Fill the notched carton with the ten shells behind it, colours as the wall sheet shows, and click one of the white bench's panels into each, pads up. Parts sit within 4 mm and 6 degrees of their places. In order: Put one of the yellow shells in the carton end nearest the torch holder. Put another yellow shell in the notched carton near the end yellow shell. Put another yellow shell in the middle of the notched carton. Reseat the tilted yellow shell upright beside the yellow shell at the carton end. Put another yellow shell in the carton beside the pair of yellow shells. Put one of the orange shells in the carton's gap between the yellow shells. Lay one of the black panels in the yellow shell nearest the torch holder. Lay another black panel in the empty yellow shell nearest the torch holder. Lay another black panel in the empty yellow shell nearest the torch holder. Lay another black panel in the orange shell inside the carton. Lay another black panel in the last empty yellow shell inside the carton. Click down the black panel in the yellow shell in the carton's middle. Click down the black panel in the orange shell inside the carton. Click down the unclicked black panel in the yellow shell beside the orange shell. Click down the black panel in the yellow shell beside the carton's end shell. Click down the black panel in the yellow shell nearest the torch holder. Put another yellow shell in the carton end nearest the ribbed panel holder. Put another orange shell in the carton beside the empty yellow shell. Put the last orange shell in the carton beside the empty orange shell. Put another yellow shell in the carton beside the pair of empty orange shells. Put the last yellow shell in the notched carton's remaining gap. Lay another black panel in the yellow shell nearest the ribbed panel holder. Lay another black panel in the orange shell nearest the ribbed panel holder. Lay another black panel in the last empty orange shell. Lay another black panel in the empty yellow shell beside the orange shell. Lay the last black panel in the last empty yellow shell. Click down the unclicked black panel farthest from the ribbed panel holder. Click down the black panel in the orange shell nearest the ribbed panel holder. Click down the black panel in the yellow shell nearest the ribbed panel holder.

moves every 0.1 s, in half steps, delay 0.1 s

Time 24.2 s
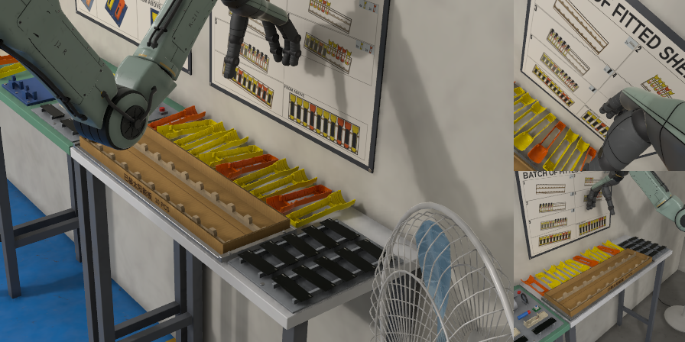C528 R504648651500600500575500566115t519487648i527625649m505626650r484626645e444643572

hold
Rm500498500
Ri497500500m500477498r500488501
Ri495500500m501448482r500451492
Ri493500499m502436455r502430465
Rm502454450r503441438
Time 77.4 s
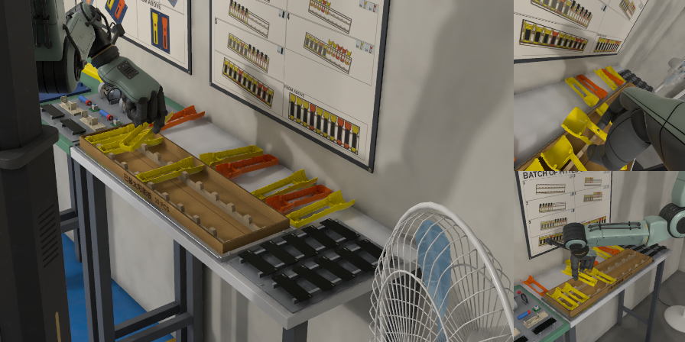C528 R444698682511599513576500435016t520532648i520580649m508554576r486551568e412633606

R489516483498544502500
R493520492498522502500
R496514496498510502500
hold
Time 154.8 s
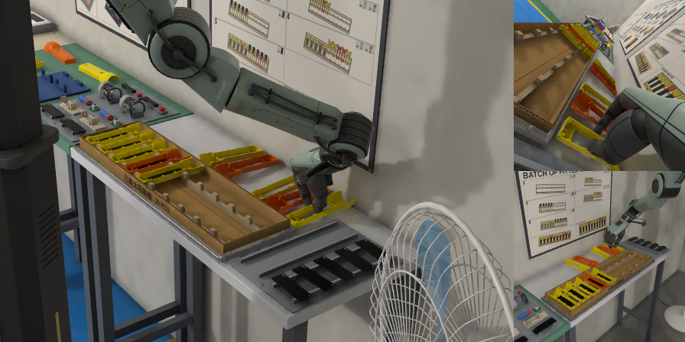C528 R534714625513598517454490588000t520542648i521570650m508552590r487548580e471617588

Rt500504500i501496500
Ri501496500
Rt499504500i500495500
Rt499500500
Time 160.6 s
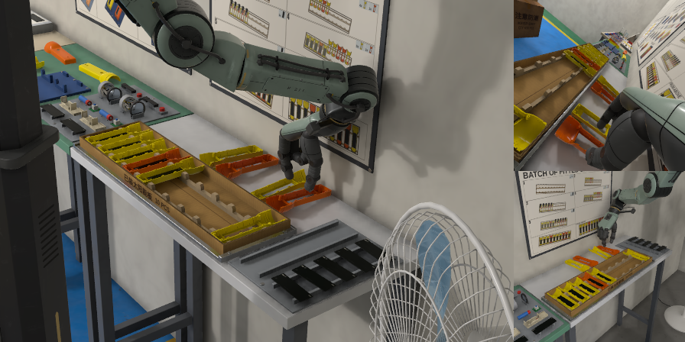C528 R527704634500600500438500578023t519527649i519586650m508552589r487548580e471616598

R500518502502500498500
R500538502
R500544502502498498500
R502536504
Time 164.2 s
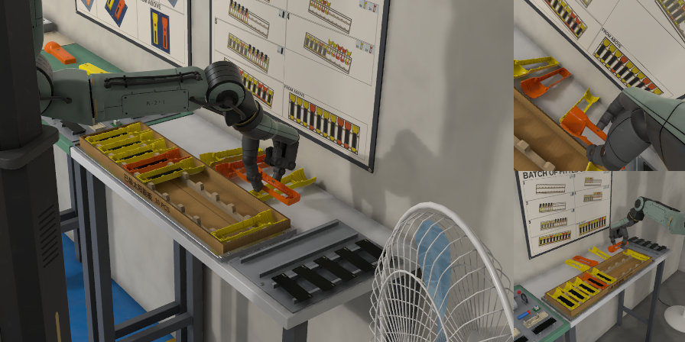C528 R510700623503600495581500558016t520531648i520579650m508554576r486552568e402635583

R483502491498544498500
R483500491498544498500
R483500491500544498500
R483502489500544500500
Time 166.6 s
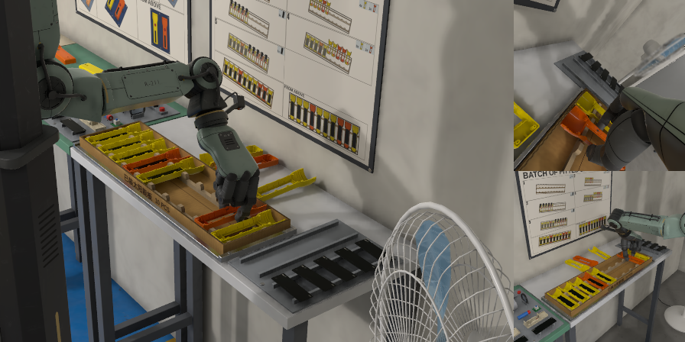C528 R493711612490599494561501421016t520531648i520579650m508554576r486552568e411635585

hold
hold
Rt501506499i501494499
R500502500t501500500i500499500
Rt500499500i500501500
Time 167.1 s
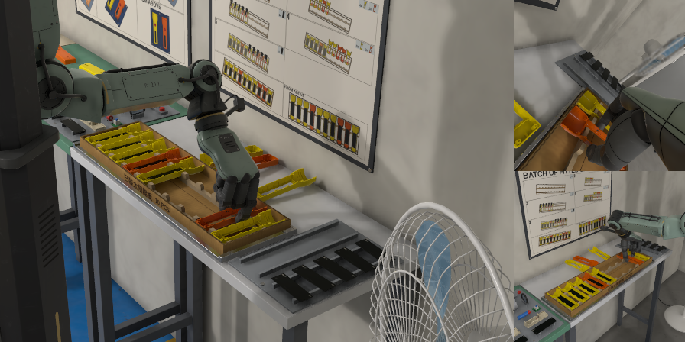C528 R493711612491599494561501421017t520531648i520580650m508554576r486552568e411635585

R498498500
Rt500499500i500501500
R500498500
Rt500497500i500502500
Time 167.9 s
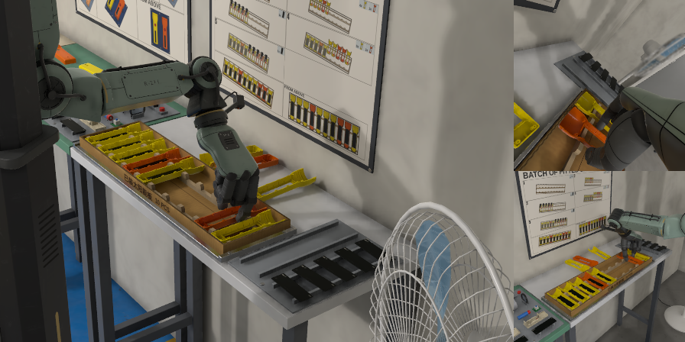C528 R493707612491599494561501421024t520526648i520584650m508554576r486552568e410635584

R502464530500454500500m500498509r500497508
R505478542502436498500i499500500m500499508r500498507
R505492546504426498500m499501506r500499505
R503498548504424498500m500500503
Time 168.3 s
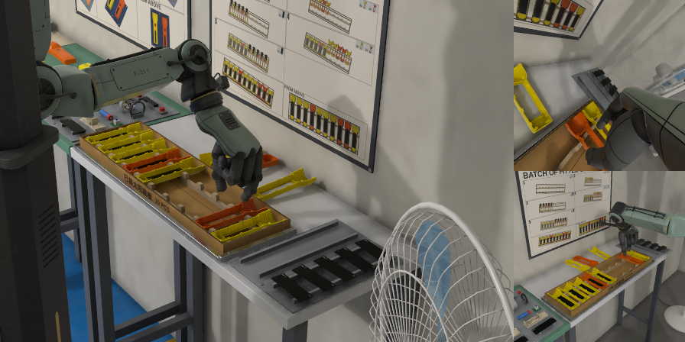C528 R494701619494599492586501449022t519527648i520585650m508552586r487549577e404635578

R503500548504424498500m500501502
R505500546504430498500r500500501
R505498542506436500500
R502500538504440500500
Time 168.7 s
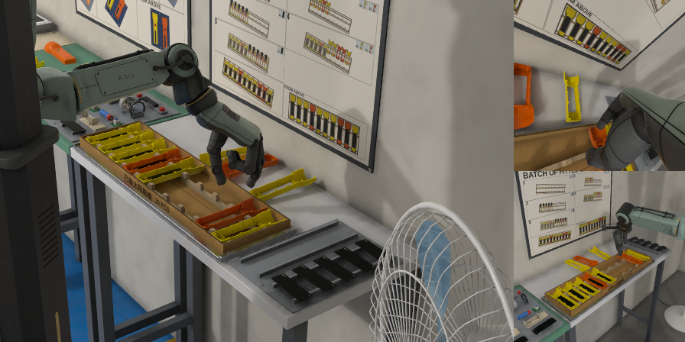C528 R495701630499600491600501502023t519527648i519585650m508552589r487548579e399634575

R504500534504444500500
R504500532504448500500
R504498532504450500500
R504500532504450502500m500500501
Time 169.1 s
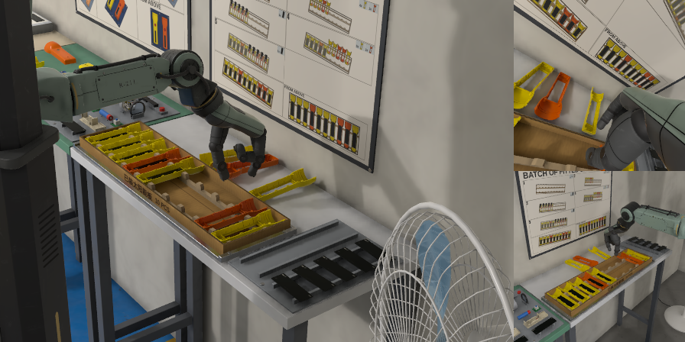C528 R496700638503600493588501547023t519527648i519585650m508553589r487548580e399634577

R504500532504450502500
R504500532504450502500
R506498532504448502500
R506500534504446502500
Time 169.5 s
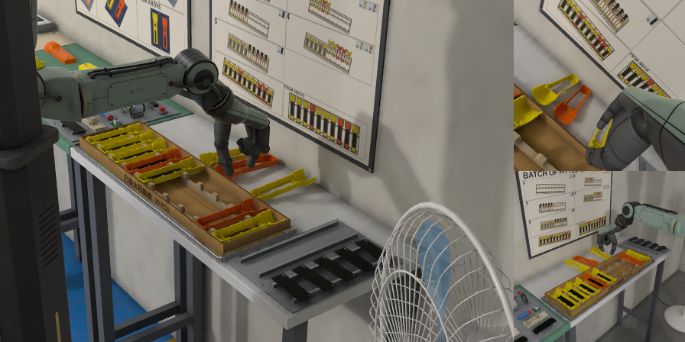C528 R497700644504600496568501573023t519527648i519585650m508552590r487548580e404635581

R506500538502440504500
R505500542502434504500
R507498544502430504500
R507500546502426504500
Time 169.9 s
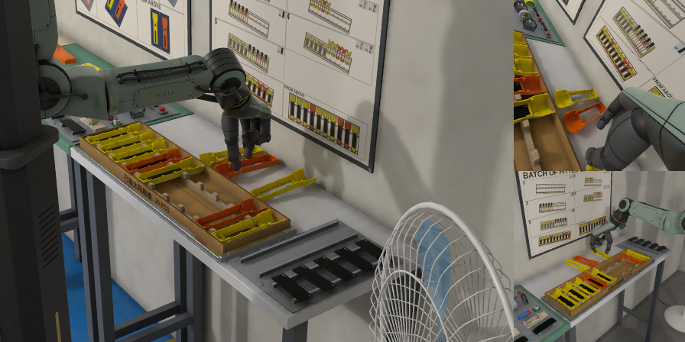C528 R498700653504600498527500596023t519527648i519585650m508552590r487548580e417635588

R507498550500424506500
R507498550500422506500
R507498548500424506500
R507502544500432504500
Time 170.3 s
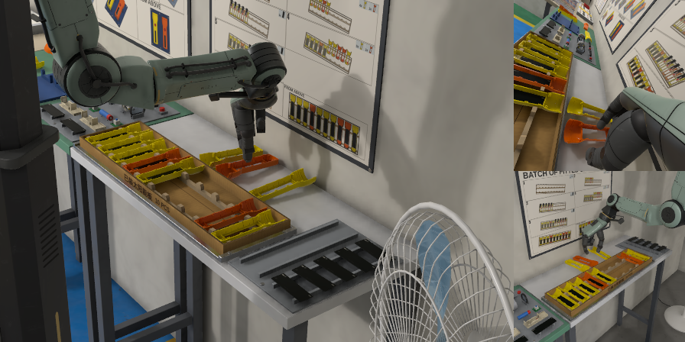C528 R500700663502600500470500595023t519527648i519585650m508552590r487548580e439631599

R504506536500446504500
R503516522498466504500
R501518510498482502500
hold
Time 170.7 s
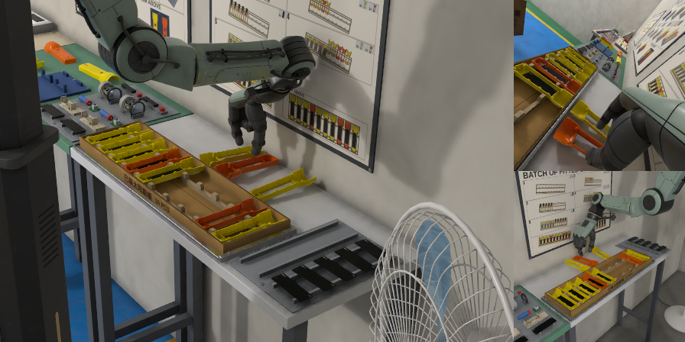C528 R500703670500600500439500579023t519527648i519585650m508552590r487548580e451625608

hold
R500500500
hold
hold
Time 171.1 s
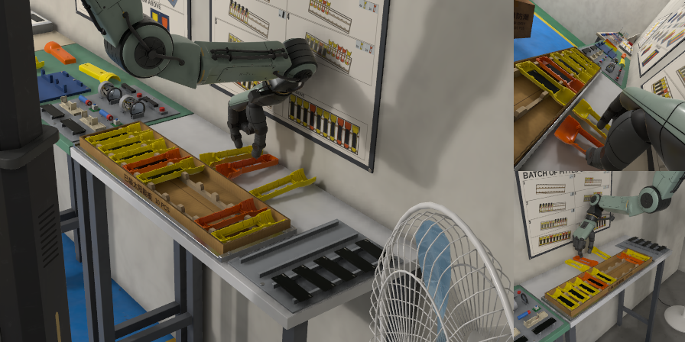C528 R500704670500600500438500578023t519527648i519585650m508552590r487548580e451625608

R500518500
R500538500
R500544500
R500538502502500498500
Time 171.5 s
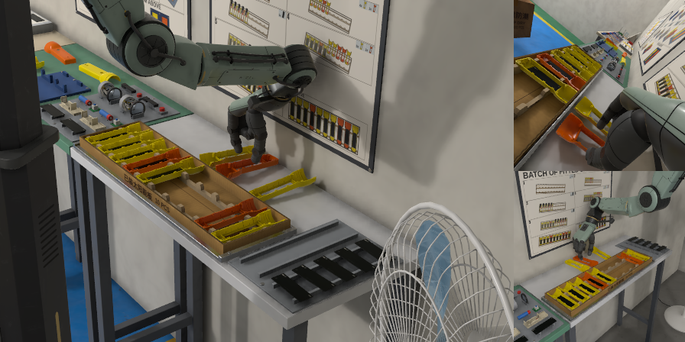C528 R500709670500600500438500578023t519527648i519585650m508552590r487548580e454624609

R500522500
R500506500
hold
hold
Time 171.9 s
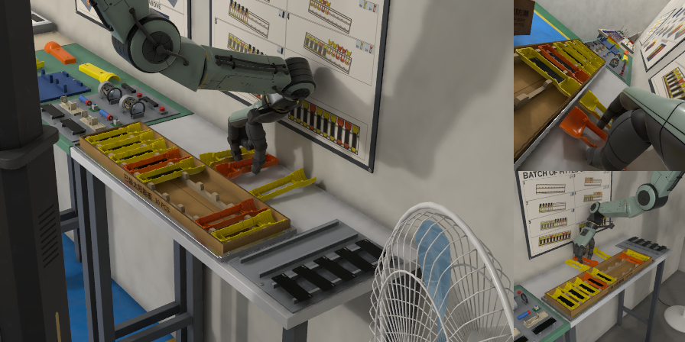C528 R500713670500600500438500578023t519527648i519585650m508552590r487548580e454623610

Rt500503500i500496500
Rt500505500i501494500
Ri501494500
Rt500499500i500498500
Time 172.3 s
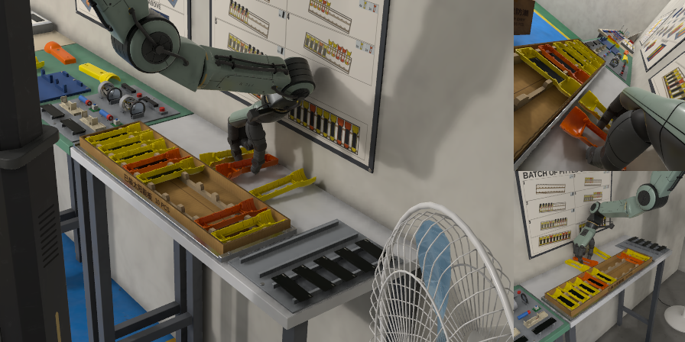C528 R500713670500600500438500578019t519529649i520582650m508552590r487548580e454624610

Rt501504499i501494498m500500499r500500499
Rt501509498i501490497m500500496r500500497
Rt501514497i501488497r500500496
Rm500500496
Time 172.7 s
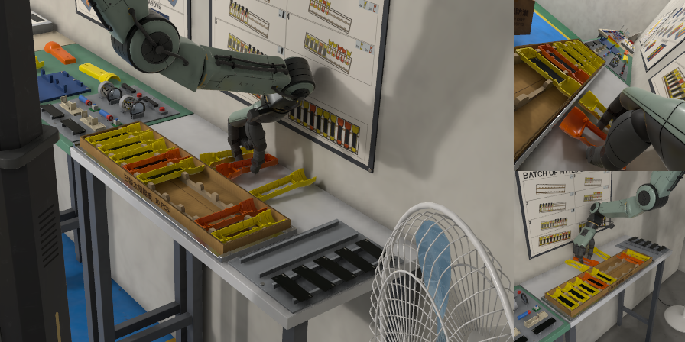C528 R500713670500600500438500578017t520530648i520580649m508553587r487548578e454624610

R500488500m500500496r500500497
R500466500m500500496r500500497
R500448498500506500500t501511498m500500496r500500497
R495440492500518500500m500500496r500501497
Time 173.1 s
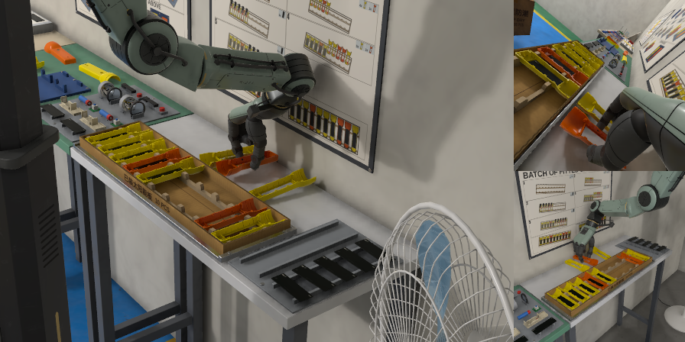C528 R501708670501600501438500579016t519531648i520580650m508553582r487548574e451625608

R493446486500534500500m500500496r500501497
R490470477500556500500
R490492471500574500500i502489497m500501497r500501497
R488502469500580498500
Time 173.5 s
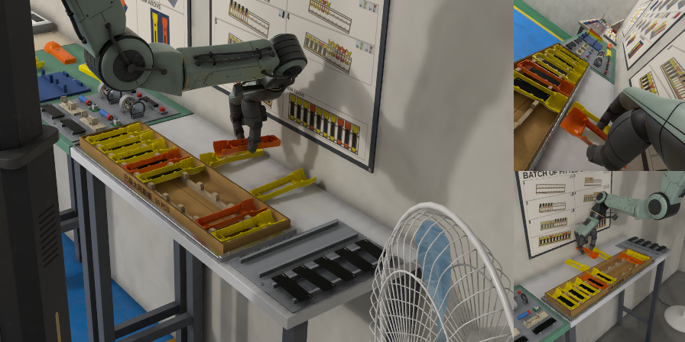C528 R499699666501600500467500594016t519531648i520580650m509553578r487549570e436632598

R488502469502580498500
R488502471502574498500r500502499
R490500473500570498500
R490500477500564496500
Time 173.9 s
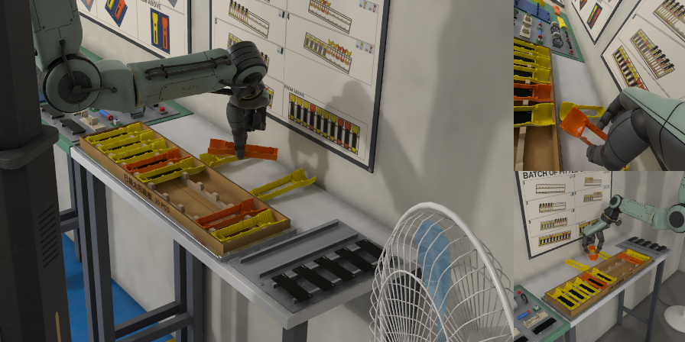C528 R497699660501600500524500597016t519531648i521579650m509554576r487551568e416635588

R493502478500558496500
R493502478500554498500
R493500480498550498500
R493500480498548498500
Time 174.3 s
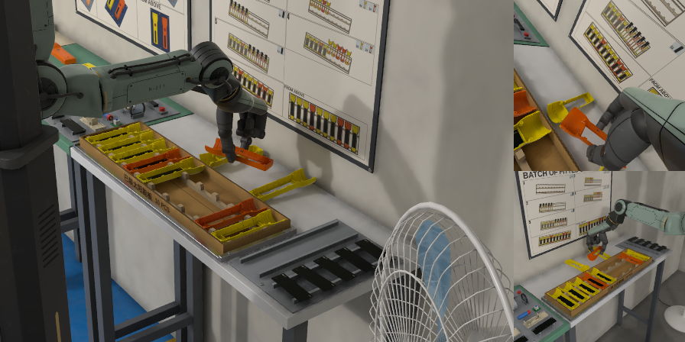C528 R495699655502600498563500578016t519531648i521579650m509554576r487552568e406635582

R493502480500550498500
R493502478498550498500
R493500478498548498500
R493500478498548498500
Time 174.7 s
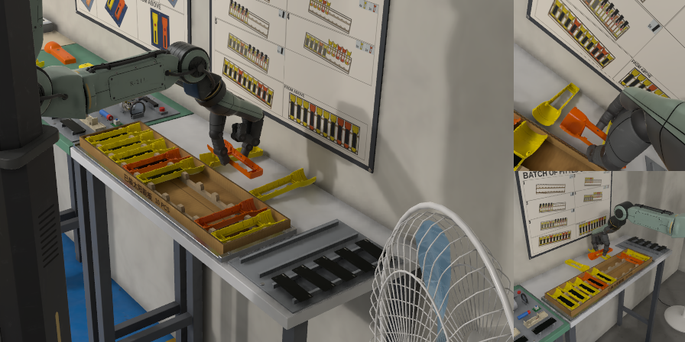C528 R494699650502600497587500549016t519531648i521579650m509554576r487552568e403635577

R490502477498550498500
R490502473498552500500
R490502471498556500500
R490500465496562500500
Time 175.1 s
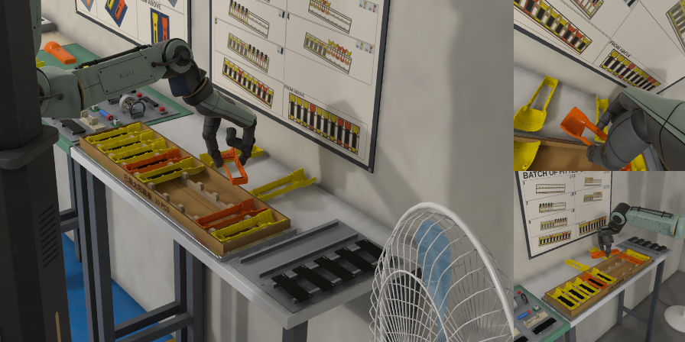C528 R492700644501600496599500513016t519531648i521579650m509554576r487552568e404634576

R487500459496570500500
R485502451496576502500t502511498i501490498
R483504447496578502500
R483504447494576502500
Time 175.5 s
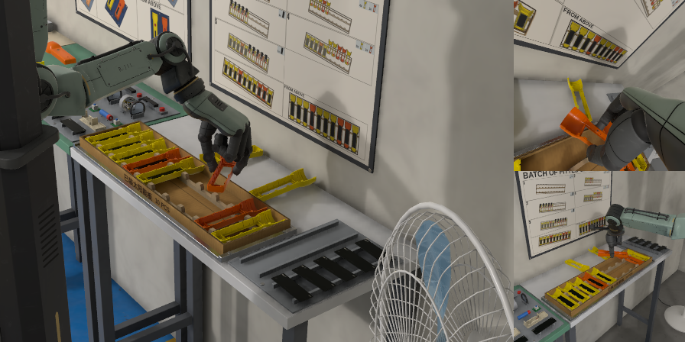C528 R488700635498600495592500460016t520531648i520580650m509554576r487552568e407635579

R483506449494570504500
R485512461496556504500
R490522475496536504500
R497520488498516504500
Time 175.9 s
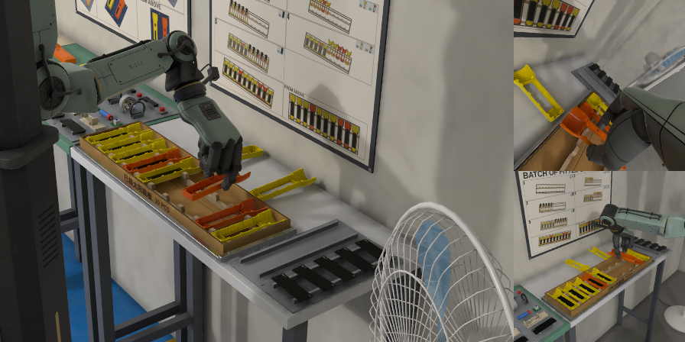C528 R485702625495600495563499423016t520532648i520580650m509554576r487552568e411635584

R498510496
hold
R500500500498500500500
R500500500
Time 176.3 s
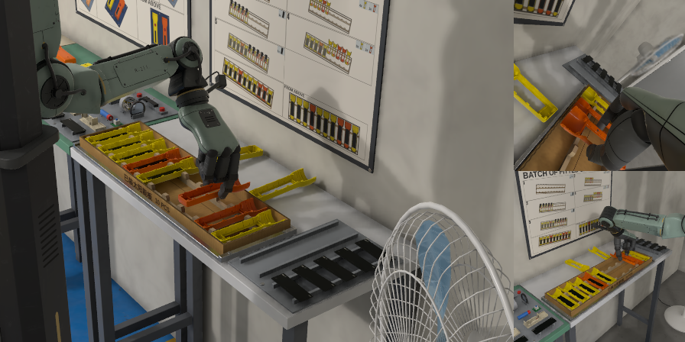C528 R485704624493600494560500420016t520532648i520580650m509554576r487552568e411635584

hold
R500510500
R502526498502500502500
R502534498502500504500
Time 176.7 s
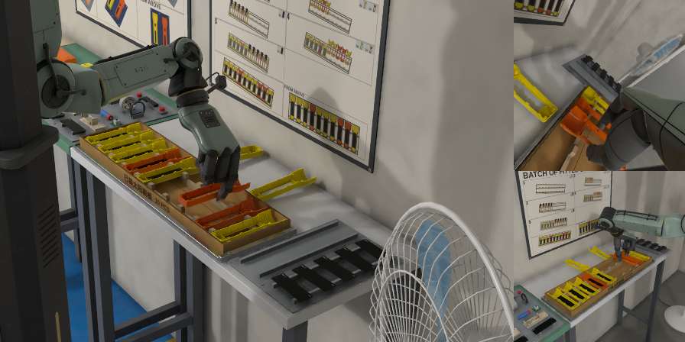C528 R485705624493600494560499420016t520532648i520580650m509554576r487552568e412635585

R500532498500500502500
R500522500
hold
hold
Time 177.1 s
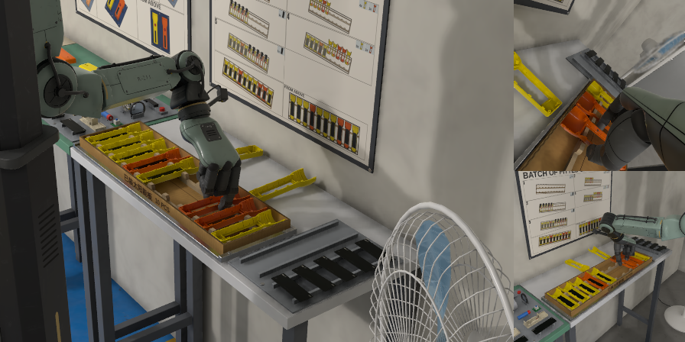C528 R485711624492599494560500420016t520532648i520580650m509554576r487552568e412635585

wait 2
R500502500t500505499i501494499
Rt500499500i500499500
Ri500501500
R500500500
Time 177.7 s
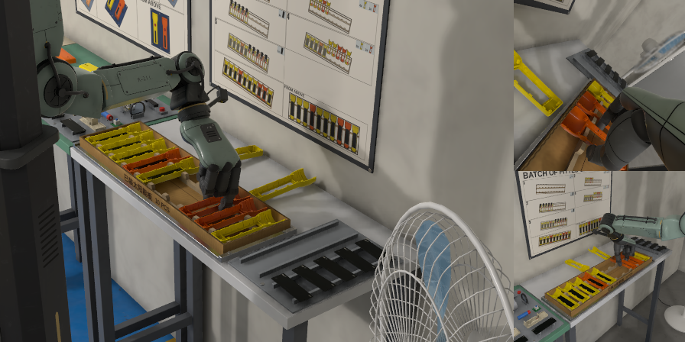C528 R485711624492600494560500420019t520530649i520581650m509554576r487552568e412635585

R500498500t501500500i500501500
Rt500499500i500501500
R500498500t500497500i499503500
R500492500t500496500
R500474500t500498500
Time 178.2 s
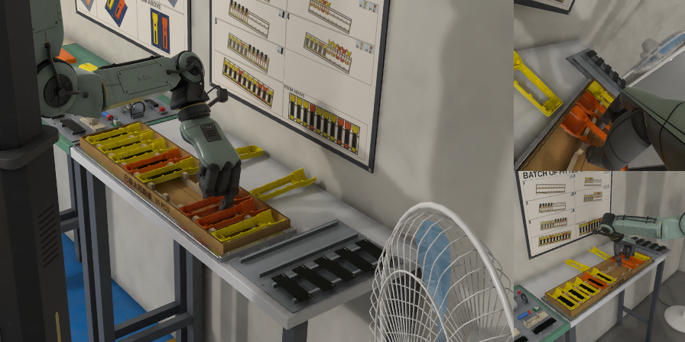C528 R485711624492600494560501420022t520528649i520584650m509554576r487552568e412635585

R502458502500494500500m500499503r500499502
R510456507500470500500m500499507r500498506
R521464515498446502500m500498509r500499506
R527482520498430502500t499500500m499500507r500499507
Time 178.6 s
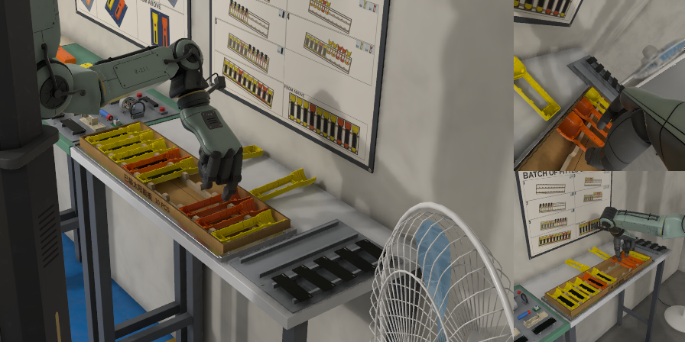C528 R487702625492599493572501430023t520526649i520585650m509552581r487550572e409635582

R531494522498422500500m499500503r500499506
R527500520498424498500m500500503r500498505
R525498520500430498500m500500503
R523500519500436500500
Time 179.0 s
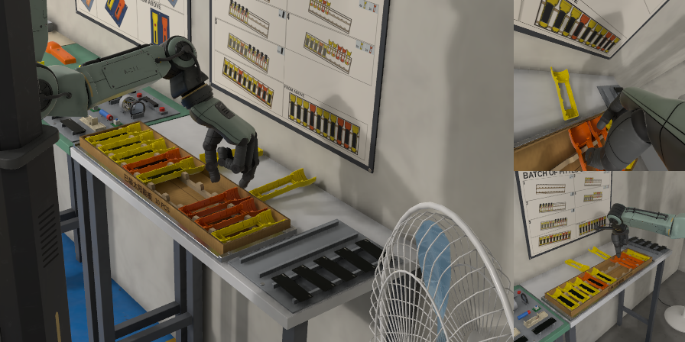C528 R494701630497599487599501486023t519526649i519586650m508552587r487548579e404635577

R521500517500442498500m500501502
R521500515500444498500
R519500515502448498500
R517500513502452498500
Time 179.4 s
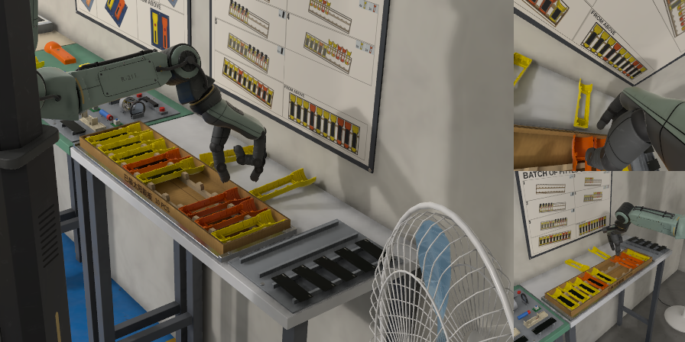C528 R498701633502599486597501523024t519526649i519586650m508552589r487548579e400634577

R517500513500454500500
R517500513500454500500
R517500511500456498500
R517500511500456498500
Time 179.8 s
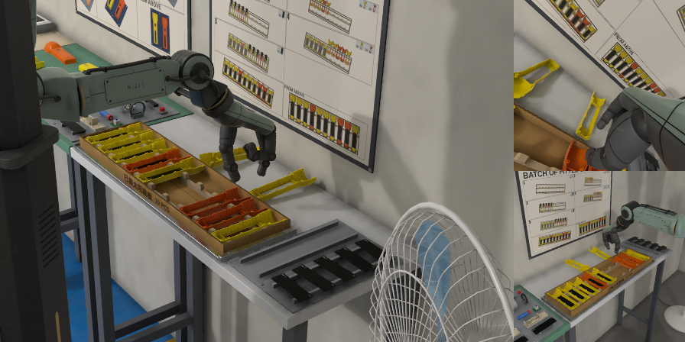C528 R502701635508599487583501556024t519526649i519586650m508552589r487548579e401635579

R517498511500454500500
R519498511500454500500
R521500513502452498500
R519502513500450498500
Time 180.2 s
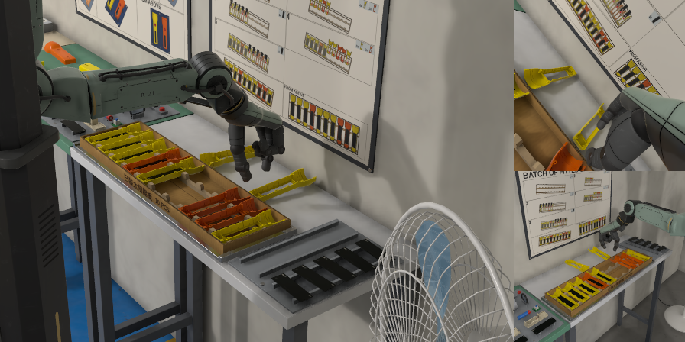C528 R506700638512599490559500581024t519526649i519586650m508552589r487548579e407635584

R519498513500448498500
R523498513500442500500
R525500514500438500500
R527500516500432498500
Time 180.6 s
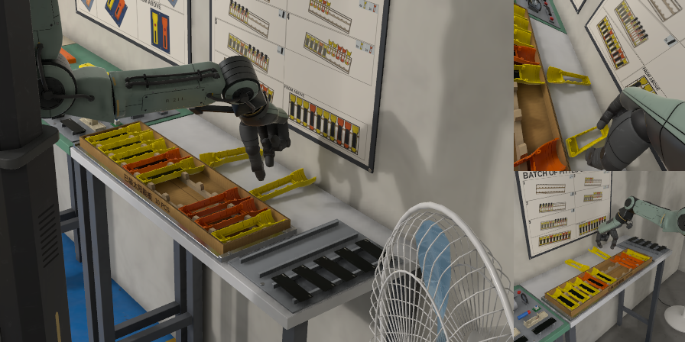C528 R511700641517599497520500598024t519526649i519586650m508552589r487548579e420635588

R529500516500426498500
R531500518500424500500
R531502516500426500500
R523508513500442500500
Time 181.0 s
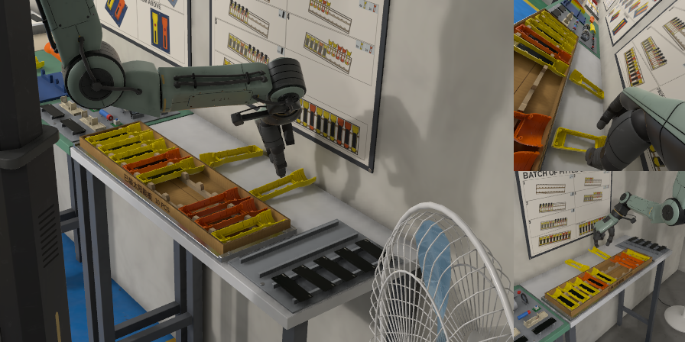C528 R517700646518598507466499594024t519526649i519586650m508552589r487548579e443631594

R515518509498466500500
R504518504498484500500
R500508500
hold
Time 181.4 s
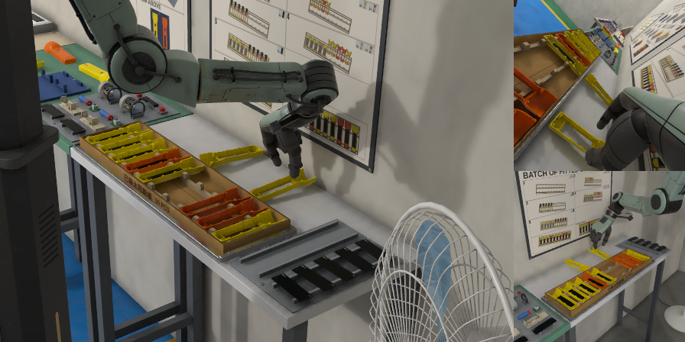C528 R520704647516598511444500583024t519526649i519586650m508552589r487548579e451627596

hold
R500504500
R498522502
R498538502
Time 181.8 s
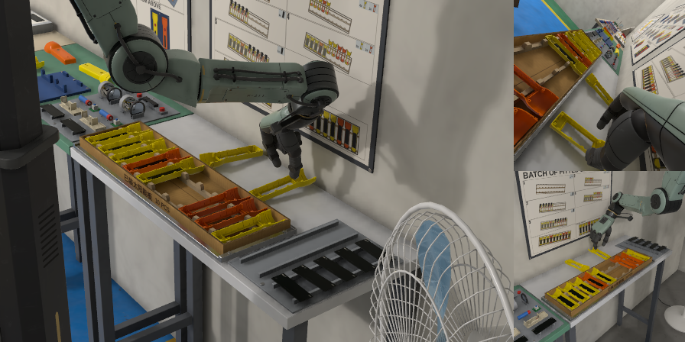C528 R520704647516598511445500583024t519526649i519586650m508552589r487548579e452627597

R498542502500498500500
R498538502
R500522502
hold
